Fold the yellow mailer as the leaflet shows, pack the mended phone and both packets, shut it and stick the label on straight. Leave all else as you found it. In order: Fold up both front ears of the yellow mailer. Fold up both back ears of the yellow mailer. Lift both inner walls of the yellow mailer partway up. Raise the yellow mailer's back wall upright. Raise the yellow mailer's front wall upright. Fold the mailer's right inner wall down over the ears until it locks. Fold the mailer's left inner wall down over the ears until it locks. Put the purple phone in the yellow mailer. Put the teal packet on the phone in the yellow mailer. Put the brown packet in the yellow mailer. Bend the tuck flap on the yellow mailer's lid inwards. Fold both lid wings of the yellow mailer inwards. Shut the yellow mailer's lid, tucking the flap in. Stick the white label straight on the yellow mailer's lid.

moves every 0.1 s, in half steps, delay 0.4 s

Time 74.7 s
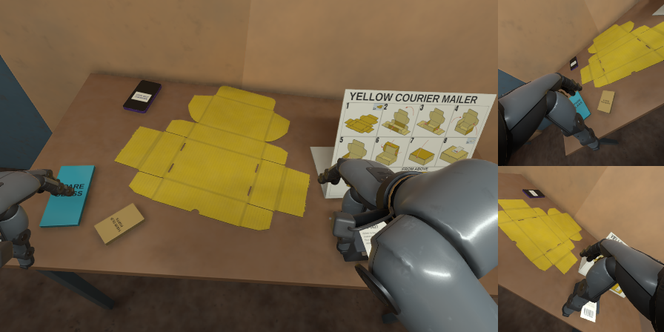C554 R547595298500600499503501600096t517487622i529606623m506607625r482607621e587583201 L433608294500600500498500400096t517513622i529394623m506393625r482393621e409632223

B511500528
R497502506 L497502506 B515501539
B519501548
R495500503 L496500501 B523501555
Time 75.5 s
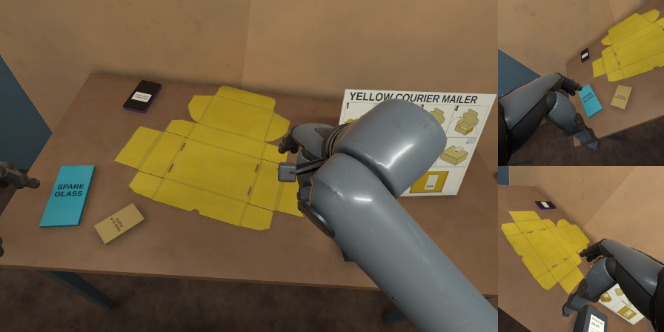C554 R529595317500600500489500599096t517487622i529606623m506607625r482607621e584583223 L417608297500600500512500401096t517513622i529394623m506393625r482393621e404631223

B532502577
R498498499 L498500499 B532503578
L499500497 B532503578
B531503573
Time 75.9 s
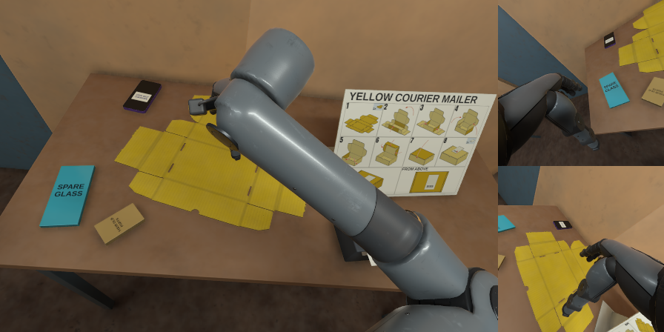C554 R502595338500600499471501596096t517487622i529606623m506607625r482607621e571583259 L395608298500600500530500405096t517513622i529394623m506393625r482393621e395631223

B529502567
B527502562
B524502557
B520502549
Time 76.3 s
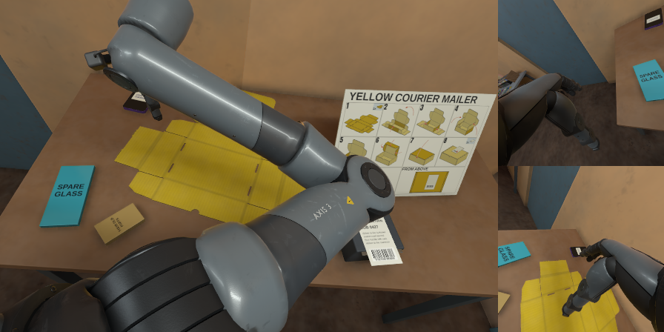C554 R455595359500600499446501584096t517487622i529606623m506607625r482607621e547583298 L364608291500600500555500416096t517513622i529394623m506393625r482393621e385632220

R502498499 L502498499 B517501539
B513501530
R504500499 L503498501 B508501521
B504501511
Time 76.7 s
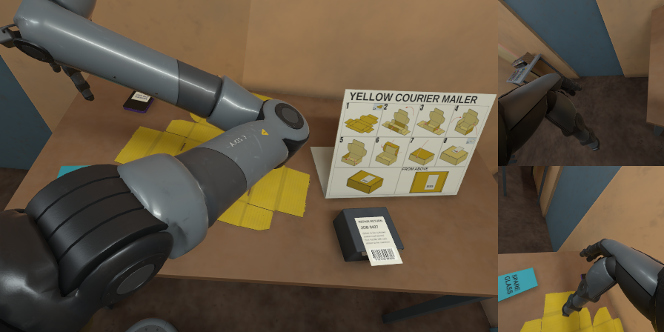C554 R420595366501600499431501573096t517487622i529606623m506607625r482607621e521583325 L343608282501600500570500428096t517513622i529394623m506393625r482393621e377632216

R506498498 L504498500 B501501501
B500501492
B501501483
B501501473
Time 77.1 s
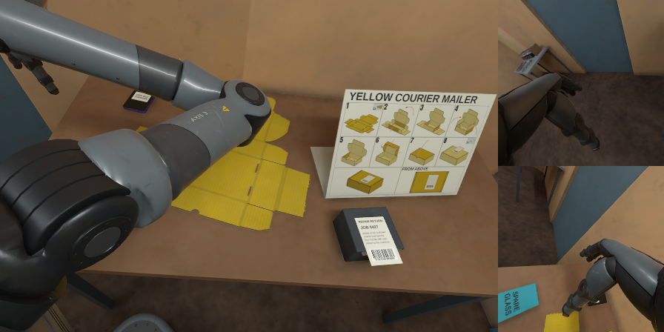C554 R405595367501600499425501567096t517487622i529606623m506607625r482607621e506583335 L335608277501600500575500434096t517513622i529394623m506393625r482393621e374631213

L499502503 B501501464
R503500501 L501500502 B502501456
L503498500 B503501450
B503501443
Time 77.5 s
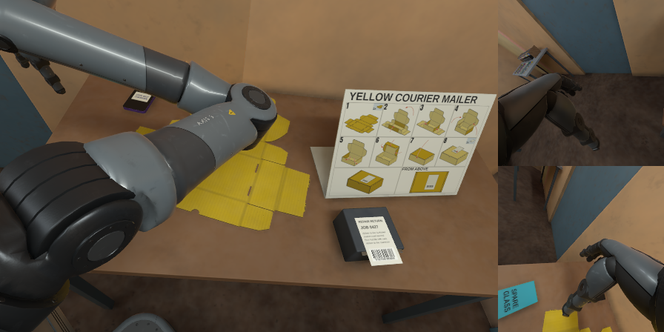C554 R410595368500600500428501569096t517487622i529606623m506607625r482607621e508583334 L337608281500600500573500432096t517513622i529394623m506393625r482393621e373631215

B503501436
B503501430
R503498500 B503501426
L503500500 B503501423
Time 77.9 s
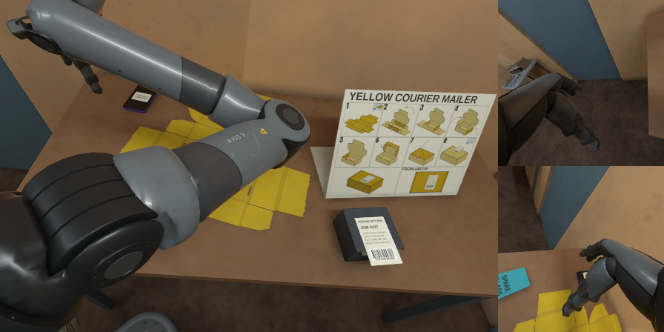C554 R430595372500600500438501578096t517487622i529606623m506607625r482607621e521583325 L345608296500600500563500422096t517513622i529394623m506393625r482393621e372631224

R501500498 L502500501 B504501420
B505501418
B504501417
R500500500 B504501417
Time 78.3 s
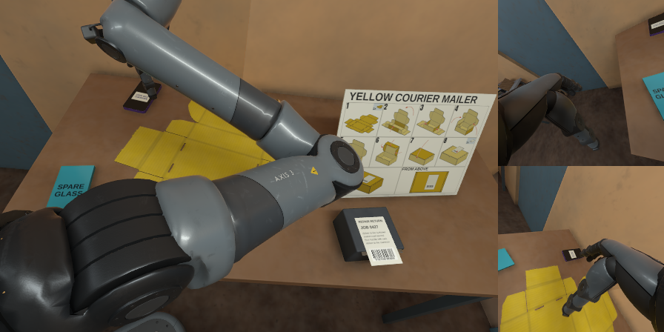C554 R461595372500600499456501590096t517487622i529606623m506607625r482607621e539583308 L361608315500600500545500411096t517513622i529394623m506393625r482393621e373631239

B504501419
B505501421
B504501423
B504501428
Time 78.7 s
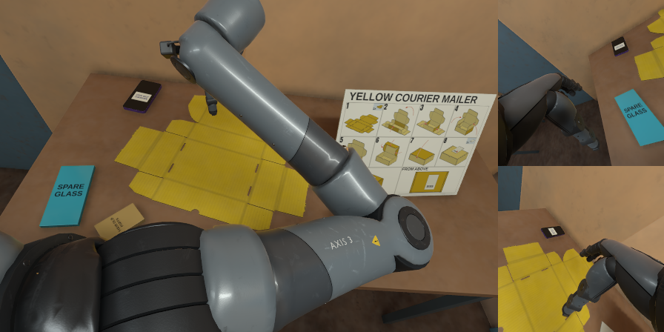C554 R495595364500600499479501598096t517487622i529606623m506607625r482607621e555583282 L385608334500600500522500402096t517513622i529394623m506393625r482393621e377631257

B504501433
B504501440
L498500500 B503501446
R498500502 B503501454
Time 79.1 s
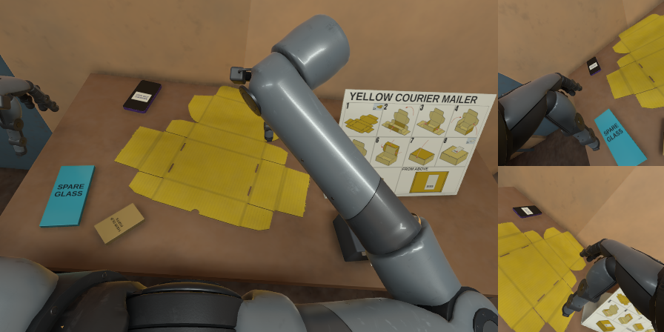C554 R525595349500600499503501600096t517487622i529606623m506607625r482607621e564583255 L411608345500600500499500400096t517513622i529394623m506393625r482393621e386631272

B503501462
L498500500 B502501471
R498498502 L496500500 B501501479
B501501488
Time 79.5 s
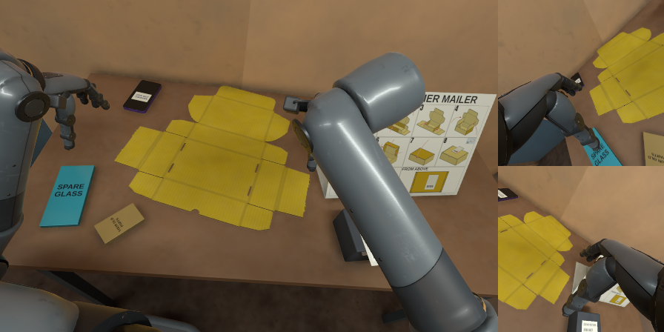C554 R545595332500600499520501598096t517487622i529606623m506607625r482607621e567583232 L432608349500600500481500402096t517513622i529394623m506393625r482393621e394631282

R496500500
hold
hold
hold
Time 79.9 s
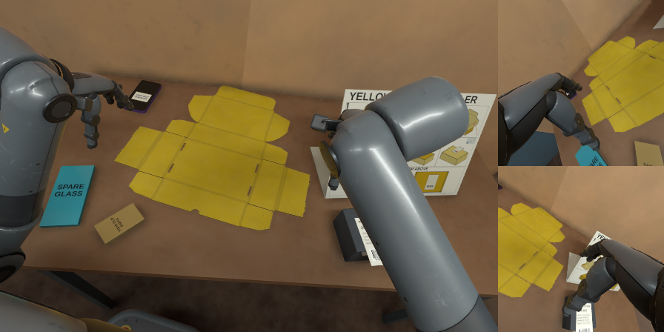C554 R553595324500600500528501596096t517487622i529606623m506607625r482607621e567583221 L442608349500600500473500404096t517513622i529394623m506393625r482393621e400631287

hold
B500500500
E488498
E462493
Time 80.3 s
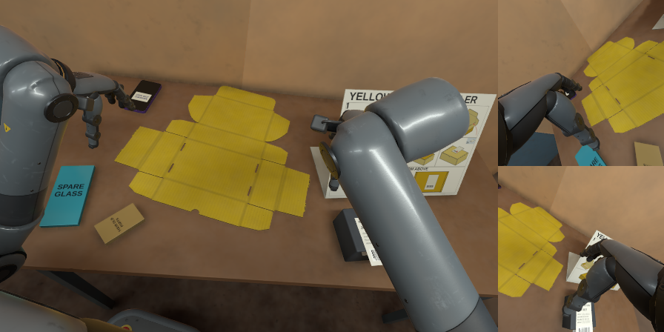C554 R553595324500600499529501596096t517487622i529606623m506607625r482607621e567583220 L442608350500600500473500404096t517513622i529394623m506393625r482393621e400631287

E430488
E406484
E400483
E415485
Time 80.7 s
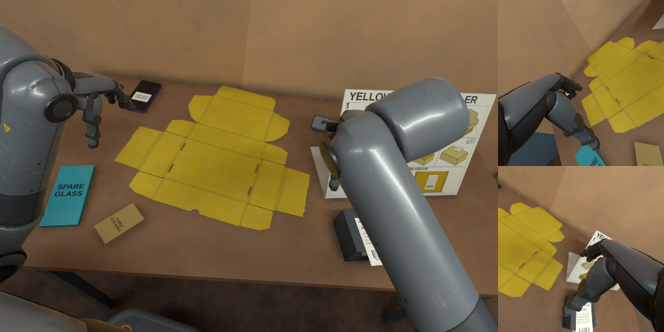C554 R553595324500600499529501596096t517487622i529606623m506607625r482607621e567583220 L442608350500600500473500404096t517513622i529394623m506393625r482393621e400631287

E446490
hold
hold
hold
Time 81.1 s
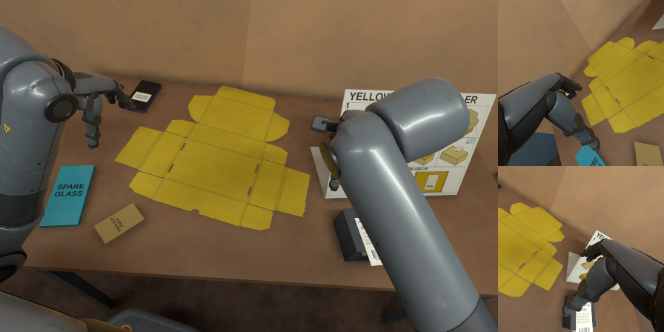C554 R553595324500600499529501596096t517487622i529606623m506607625r482607621e567583220 L442608350500600500473500404096t517513622i529394623m506393625r482393621e400631287

hold
hold
hold
hold
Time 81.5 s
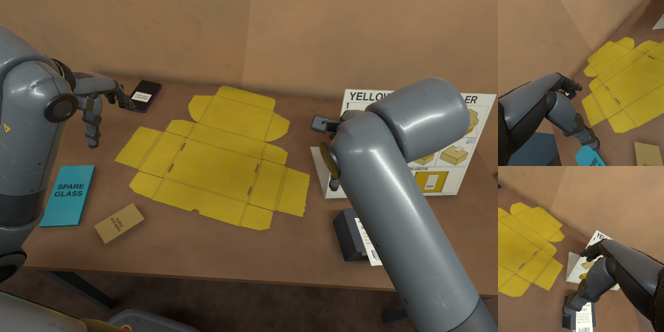C554 R553595324500600499529501596096t517487622i529606623m506607625r482607621e567583220 L442608350500600500472500404096t517513622i529394623m506393625r482393621e400631287

Lm500507500r500502500
Lm500533495r502520501
Li500501500m500555474r504551488
Lm500550458r505561459
Lm500526462r503541450
Lm500508480
Lm500502493
Lm500501495r500500494
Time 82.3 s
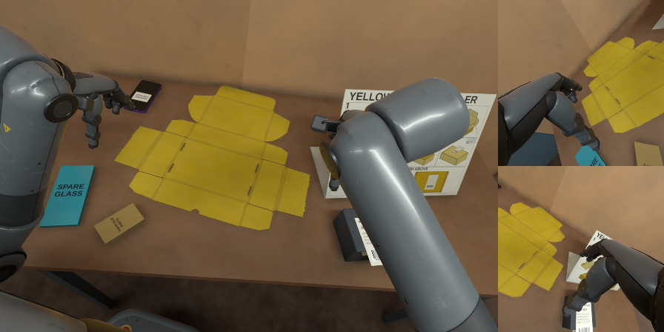C554 R553595324500600499529501596096t517487622i529606623m506607625r482607621e567583220 L442608350500600500473500404091t517513622i529394624m506417622r483408622e400631287

Lm500500496r500499496
Rm500493500r500499500 Lr500499497
Rm500467495r502480501
Rm500445474r504449488
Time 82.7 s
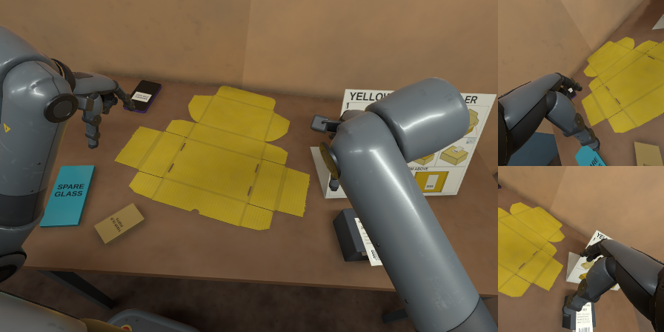C554 R553595324500600499529501596096t517487622i529606623m506607625r482607621e567583220 L442608350500600500473500404071t517513622i529395624m506456579r487461571e400631287

Ri500499500m500450458r505439458
Rm500474462r503460449
Rm500492480r500487463
Rm500498493r500499485
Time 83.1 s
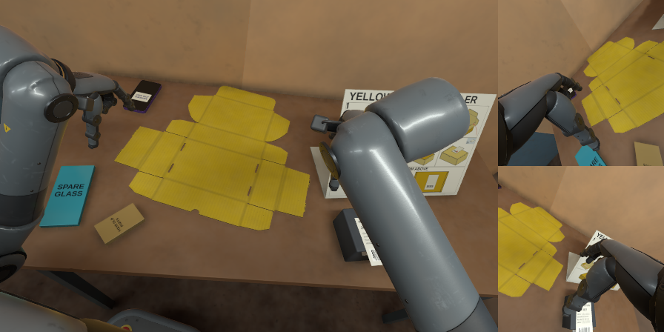C554 R553595324500600499529501596096t517487622i529606623m506594624r483601622e567583220 L442608350500600500473500404071t517513622i529395624m506456575r487460567e400631287

Rm500499495r500500495
R500504503500498500500t500503501i499492502m500500496 L501502504500502500500t500497501i499508502
R497520522502492499500t500508502i499487502 L507516522502510499500t500492502i499513502e473500511
R495540545503482498500t500512501i499485498r500500499 L513530543503520498500t500488501i499515498e442496523
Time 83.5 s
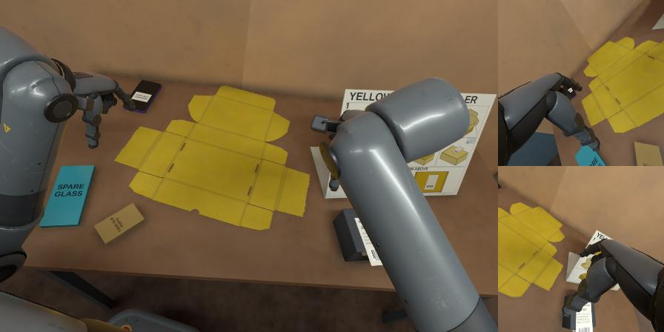C554 R553595324500600499529501596071t517487622i529605624m506544580r487540572e567583220 L442608350500600500473500404071t517513622i529395624m506456575r487460567e400631287

R492558565505474496500t500511501i499489495 L517544563503528498500t500489501i499511495e422488533
R491568576506470495500t500510497i499490488 L519554576502534496500t500490497i499510488e429484533
R491574579506468495500t500511491i499490487 L520556581503536495500t500489491i499510487
R492574580506468495500t500513485i500497493 L523556581505536496500t500487485i500504493
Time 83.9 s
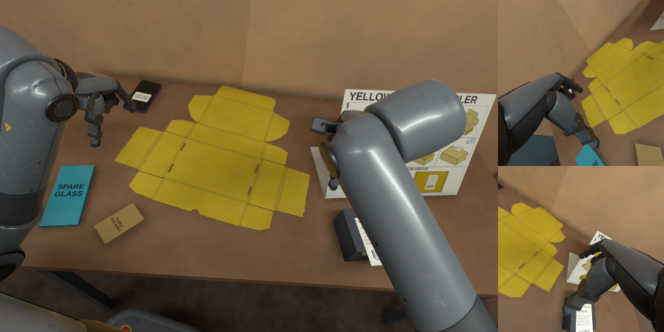C554 R553597326500600500526500597063t517490623i528597625m506544575r487540567e567583221 L443609351500600500469500405064t517510623i528403625m506456575r487460567e398631289

R493574579508468497500t500509489i500500499 L525556580505536496500t500491489
R492574580508466497500t500506501i499493497m500500498r500500499 L525554580506536495500t500494501i499507497m500500498r500500499
R491574579506466495500t500498501i500498497m500500499r500500501 L522556580505536493500t500502501i500502497m500500499r500501500
R489574580506468495500t500501499i500498500r500499500 L522556580505536493500t500499499i500502500r500500499
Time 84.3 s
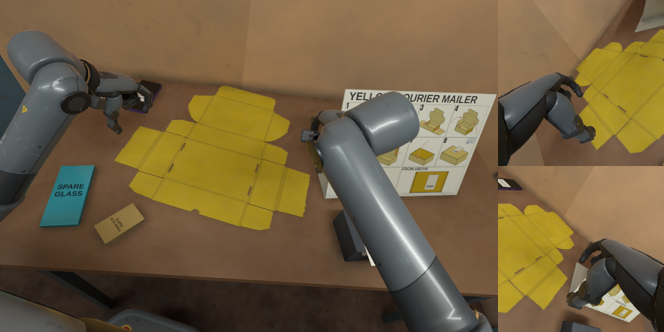C554 R551612342503600503504497600039t517506621i527580613m506544575r487540567e567586230 L447620367502600501447502415039t517494621i527420613m506456575r487460567e385629295

R492574580508468497500t500500494i500503500m500500501r500500501 L523556581506536495500t500500494i500497500m500500501r500500501
R492572577508468497500 L525554580506534495500
R492562567506472495500 L522546570505530496500
R494548553505478496500 L515536554505524496500
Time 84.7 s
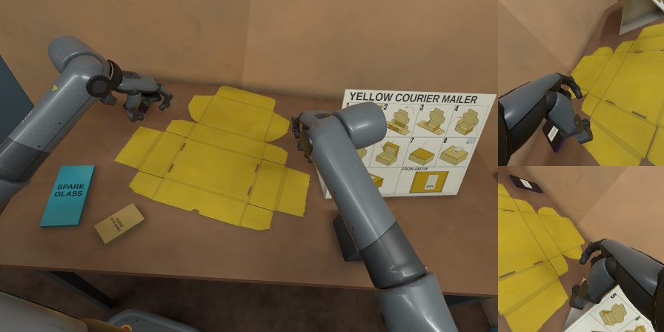C554 R550628359505600508479493598027t517515614i527575609m506544574r487540566e564593244 L453633384505600503426505433027t517485614i527425609m506456574r487460566e384624303

R495526529504488499500 L508518529r500500499
L502504509
R499498498
hold
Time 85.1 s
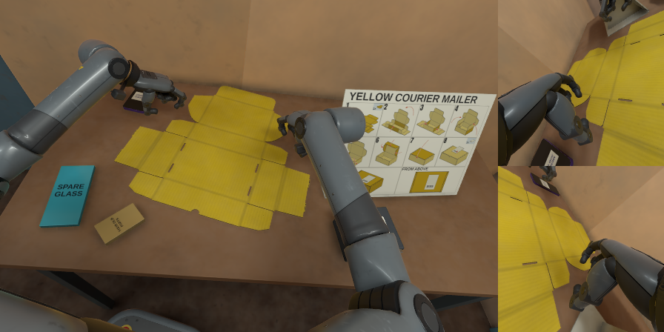C554 R548644376506599513457491590029t517515608i527578609m506544575r487540567e557597260 L458645401509600503411509455029t517485608i527423609m506456575r487460567e388616315

R500504500 L500504500
R502518503 L501518502500502500500
R502534506 L502534503
R502546506 L502546506
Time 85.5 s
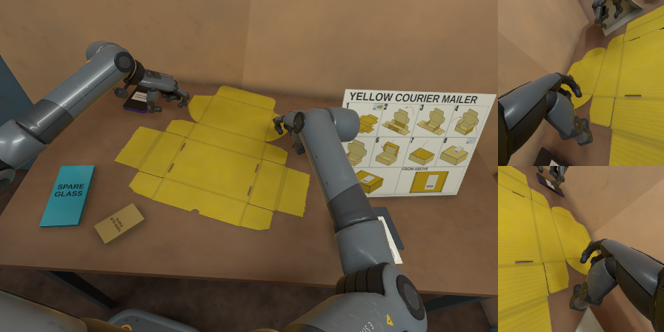C554 R548647379505599515452489587029t517515608i527578609m506544575r487540567e555598264 L459647405510599504409511459029t517485608i527422609m506456575r487460566e390613318

R502552506 L502554506
R502550506 L502552503
R501542504 L501542502
R501530502 L500530500
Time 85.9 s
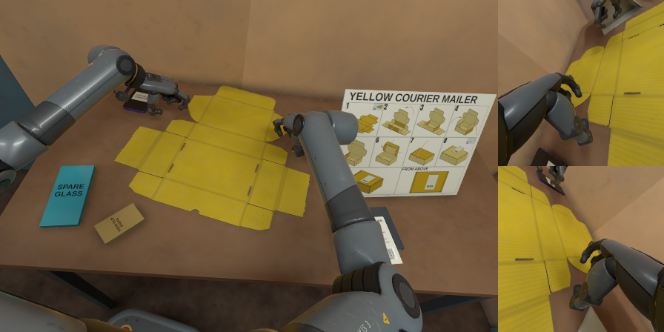C554 R548651380505599515452489587029t517515608i527578609m506544575r487540567e554599265 L459651405510599504409511460029t517485608i527422609m506456575r487460566e391614318

R500520500 L500520500
R500514500 L500514500
R500512500 L499514498
L500516500
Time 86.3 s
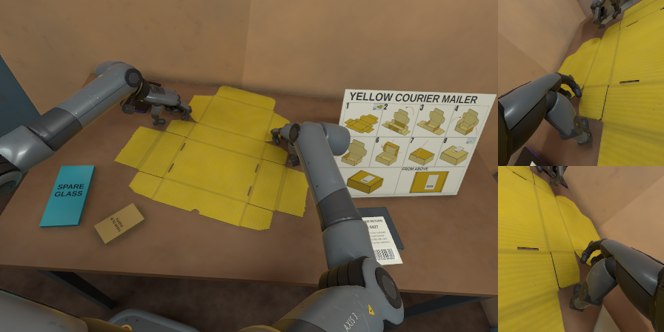C554 R549662381505599515452489587029t517515608i527578609m506544575r487540567e550602267 L460662407510599504409511460029t517485608i527422609m506456575r487460566e393614318

R500504503
Lt500501501
L500514500500500500500
hold
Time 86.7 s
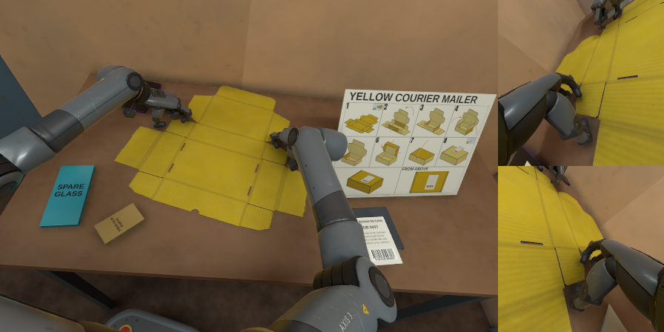C554 R549665381505599515452489587029t517515608i527578609m506544575r487540567e549603268 L459664406510599504409511460028t517484607i527422609m506456575r487460566e394614318

hold
R500502503 L499508496t499501501
R498500504 L501502494499498498500t499502501
R498500504 L502500496
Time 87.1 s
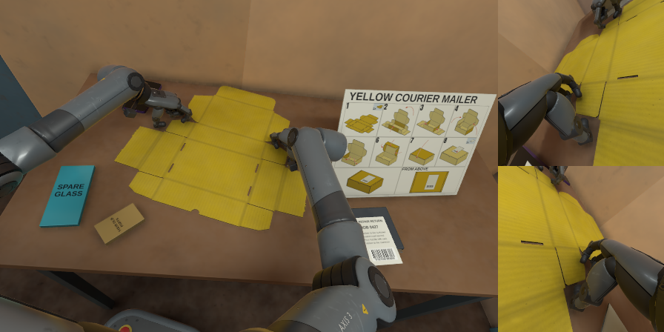C554 R548665381505599515452489587029t517515608i527578609m506544575r487540567e549603268 L459664407509600505409510460028t518484608i527422609m506456575r487460566e394613318

R495500504 L505500496t501502501
R490500503t501499501 L511502494
R487500503 L513502494
R491496502 L508496497t501500500
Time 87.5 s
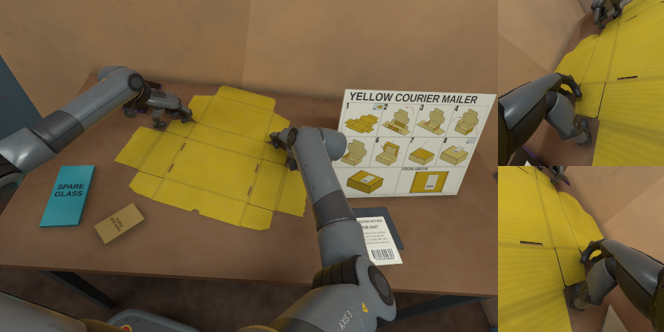C554 R548665381505599515452490587029t517515608i527578609m506544575r487540567e549603268 L460664406509600504409510460029t516485608i527422609m506456575r487460566e394614317

R496490501t501500500 L506490498
R494478502498498501500 L508478497t502499500
R490464503500496503500 L510466497t503498499
R481456505498496504500t502502499 L516458495
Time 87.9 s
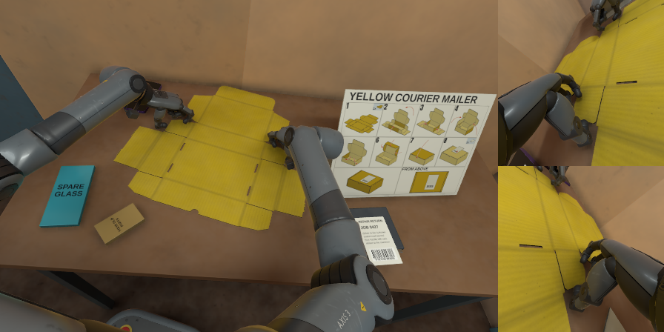C554 R547665382506599515452490587030t517514609i527578609m506544575r487540567e548603269 L461664405509600504409510460031t516487609i527422609m506456575r487460566e394614317

R474456505497496505500t503503498 L525454493t503497499
R465456510498496507500 L535454490t503497499
R456462512498496507500 L546460487
R448468515497496505500t504502499 L553468486t503497499
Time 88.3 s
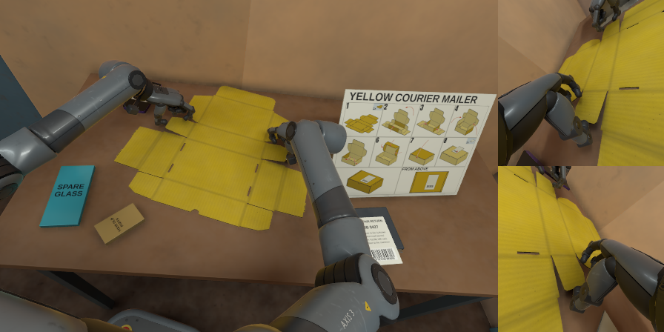C554 R546660382504599514451490586031t516513609i527578609m506544575r487540567e550602268 L462659405509600504409510460031t516487609i527422609m506456575r487460566e394614317

R451472516497496505500t500499500 L551472488500500500500t502498499
R444480516498496504500t499499501 L556480484t499500500
R441492516498496504500 L558490483t498501500e519488508
R441506516497496505500t499499500 L559506481e513486510
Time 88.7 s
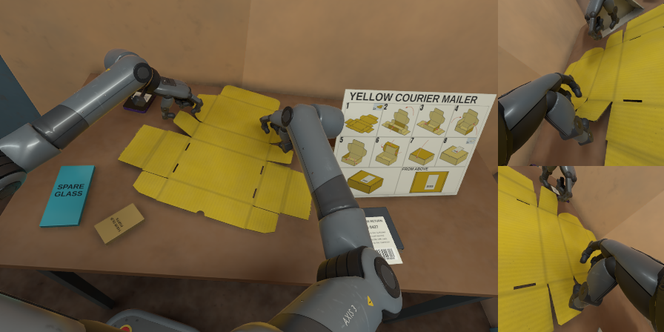C554 R538651384500599512448490585028t518516607i527578609m506544575r487540567e550600270 L470650403509599504409510460029t518484608i527422609m506456575r487460566e396613318

R444516516497498505500 L554516485t499501500e510488510
R466524512501508504500 L534524491502490496500e506504498
R489530506505518503500 L513528500502480493500e498518484
R498530501507526505500 L503532500502474493500e492522481
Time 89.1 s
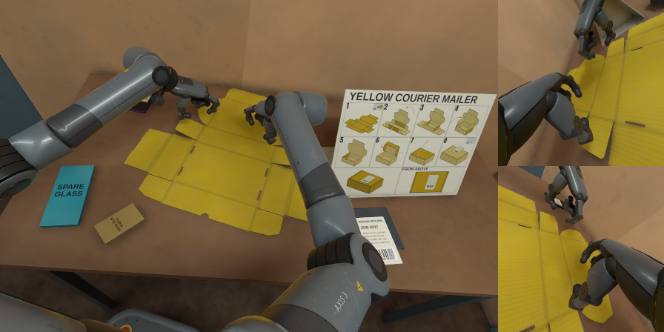C554 R525648388496599510446490583029t518516608i527578609m506544575r487540567e547599275 L482646399509599504409510460028t518484608i527422609m506456575r487460566e401611319

R501530502508528504500 L501530502505472493500e489520483
R500530503508524504500 L501532502505476493500e492518481
R497530502507518502500 L501532502505482493500e495514484
R498532501507512502500 L502532499505488496500e493508491
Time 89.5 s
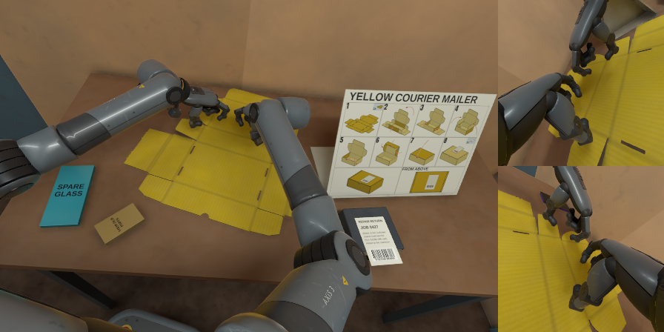C554 R519653390494599511454487588029t518515608i527578609m506544575r487540567e543603277 L489652398511599506414513451029t517484608i527422609m506456575r487460566e402612319

R497530500507508502500 L500530497505492496500e495508494
R498518501 L502518499
hold
R500500500
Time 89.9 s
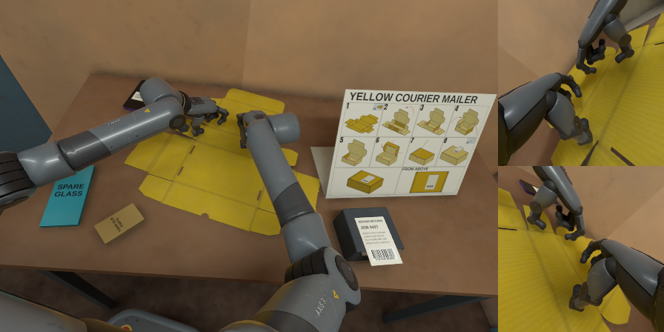C554 R519660391494598518469481593029t518515608i527578609m506544575r487540567e540609273 L489659399515598512424519438029t517484608i527422609m506456575r487460566e401615315

hold
hold
R510474497 L488474504
R524446491 L475446507
R536426487499500498500 L463426508
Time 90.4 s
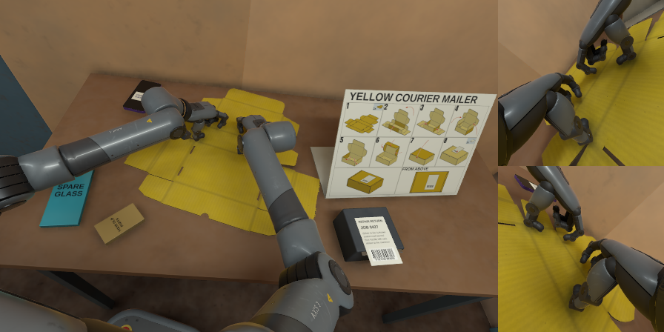C554 R519663391494598520471479594029t518515608i527578609m506544575r487540567e538611271 L490662398516598514426521436029t517484608i527422609m506456575r487460566e400616314

R542420479497496500500 L452418507498502501500
R551424468496492498500 L439424500495508504500
R554440452493486498500 L429438490495514507500
R546464433492480496500 L425462470495520507500
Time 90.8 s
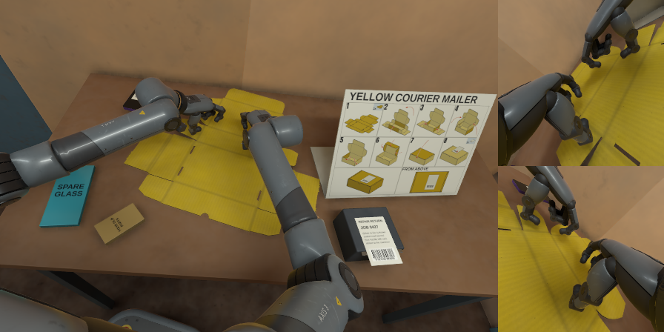C554 R522656390494598520471479594029t518515608i527578609m506544575r487540567e541610270 L486654400516598514426521436029t517484608i527422609m506456575r487460566e397616315

R537486415492476496500 L425484447495526507500
R527500405492474496500 L427498433495528507500
R519508401493474498500 L432508426495526507500
R509522404494482499500 L444522422497518505500
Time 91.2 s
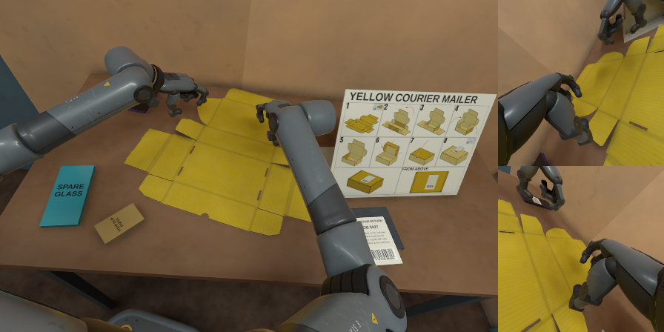C554 R533641382494598516464483592029t518515608i527578609m506544575r487540567e551603265 L472639398513599511421517441029t517484608i527422609m506456575r487460566e385613318

R498534407494490499500e519488421 L454534419498510504500
R490542409e514488420 L462540416
R484544411498498501500 L467544416
R480548414 L467550416
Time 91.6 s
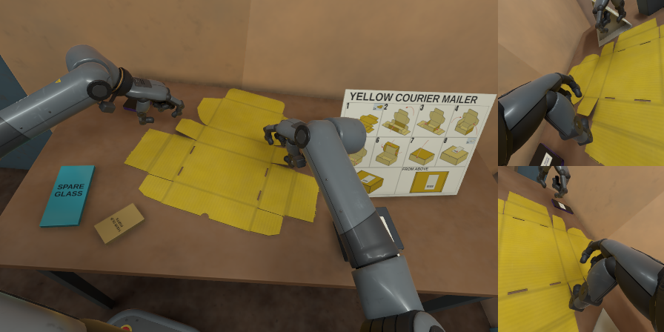C554 R538641360495599511447488584029t518515608i527578609m506544575r487540567e560598250 L456640383510599506410512457029t517484608i527422609m506456575r487460566e368613312

R483552420 L472552423
R488554446 L480556449
R495554474 L490556475
R499536493 L498536491
